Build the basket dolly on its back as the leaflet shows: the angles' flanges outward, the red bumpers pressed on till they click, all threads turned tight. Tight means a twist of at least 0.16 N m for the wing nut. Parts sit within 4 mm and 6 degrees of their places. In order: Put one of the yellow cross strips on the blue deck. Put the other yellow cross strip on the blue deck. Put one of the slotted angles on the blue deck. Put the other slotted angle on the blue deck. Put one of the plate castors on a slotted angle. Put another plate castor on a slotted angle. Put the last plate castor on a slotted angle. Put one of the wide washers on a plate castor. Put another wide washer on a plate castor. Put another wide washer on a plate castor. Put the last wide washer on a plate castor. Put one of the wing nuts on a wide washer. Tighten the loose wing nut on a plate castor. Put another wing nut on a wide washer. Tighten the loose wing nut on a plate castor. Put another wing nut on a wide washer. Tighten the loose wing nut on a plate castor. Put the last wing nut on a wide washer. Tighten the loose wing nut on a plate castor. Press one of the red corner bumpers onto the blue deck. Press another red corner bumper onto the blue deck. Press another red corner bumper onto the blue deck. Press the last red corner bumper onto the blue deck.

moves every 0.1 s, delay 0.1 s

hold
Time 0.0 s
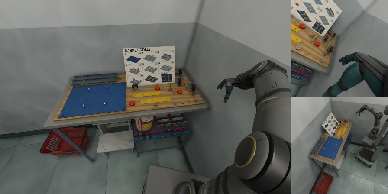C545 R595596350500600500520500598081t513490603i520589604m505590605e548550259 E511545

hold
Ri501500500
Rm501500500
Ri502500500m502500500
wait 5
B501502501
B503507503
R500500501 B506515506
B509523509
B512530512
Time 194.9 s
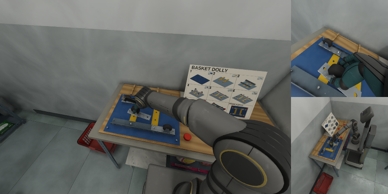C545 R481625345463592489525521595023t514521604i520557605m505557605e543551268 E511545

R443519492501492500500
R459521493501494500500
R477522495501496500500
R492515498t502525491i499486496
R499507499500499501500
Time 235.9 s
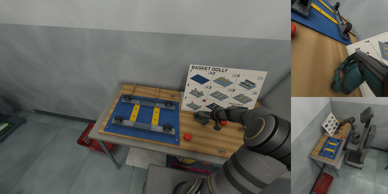C545 R583653345500600500441500581009t514525590i515556591m506537560e567558273 E511545

Rt500503499
Rm500500497
Rm500500497
hold
R501501499
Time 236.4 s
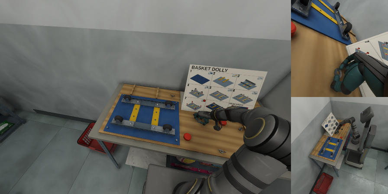C545 R583653345500600500441500581009t515525590i515556591m506537555e567558273 E511545

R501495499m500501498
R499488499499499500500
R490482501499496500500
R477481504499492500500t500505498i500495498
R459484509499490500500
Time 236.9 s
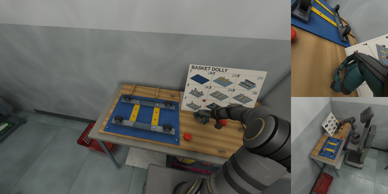C545 R581649345500600500439500579010t515524590i515555591m506538553e565557273 E511545

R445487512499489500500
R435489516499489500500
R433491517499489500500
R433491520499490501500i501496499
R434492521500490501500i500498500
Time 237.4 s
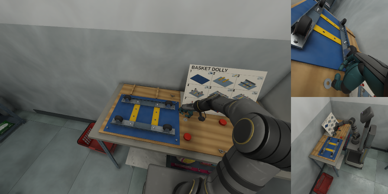C545 R555643351501600498427502568003t515528589i515551590m506538553e558555273 E511545

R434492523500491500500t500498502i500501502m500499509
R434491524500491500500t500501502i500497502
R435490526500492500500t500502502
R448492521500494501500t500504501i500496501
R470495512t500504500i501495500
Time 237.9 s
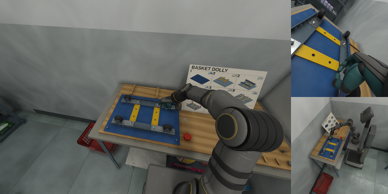C545 R526639362501600497418503557000t515530590i515548592m506537562e553557280 E511545

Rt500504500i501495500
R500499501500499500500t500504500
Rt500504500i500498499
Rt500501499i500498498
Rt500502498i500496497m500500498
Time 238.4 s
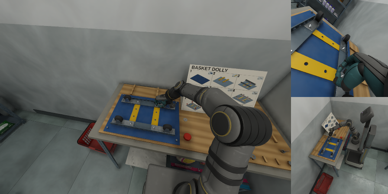C545 R521639364501600497417502555000t514534591i516544592m506537562e551558283 E511545

R501496500t500501498i500497498
R501487500t500496500i499504500m500500499
R500479500t500490501i499512500m500500501
R500475500t500487501i498515500
R500478500m500500502
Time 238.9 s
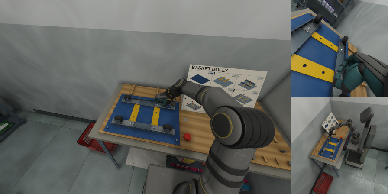C545 R521634364501600497416502555003t514528591i515550591m506537561e551557281 E511545

R501486500
R501494500t500498499
hold
hold
hold
R514506496500503500500
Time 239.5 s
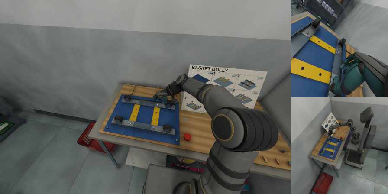C545 R521629364501600497416502555015t514520590i514558591m506537562e550556279 E511545

R529513491501507500500
R546520485501513500500
R557523481501517500500
R565520477501519500500
R568515475501518500500
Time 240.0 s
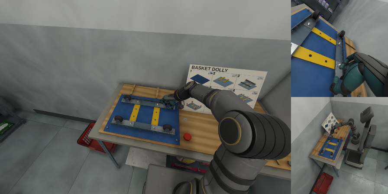C545 R534635359500600498425502566015t514520590i514558591m506537562e552554275 E511545

R565511475501516500500
R556510477501513500500
R539514484501509500500
R521518491500506500500
R508515497
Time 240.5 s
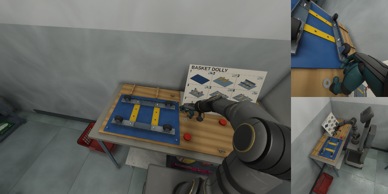C545 R561641349500600500442500581015t514520590i514558591m506537562e554552268 E511545

hold
R500502500
hold
hold
R499511500
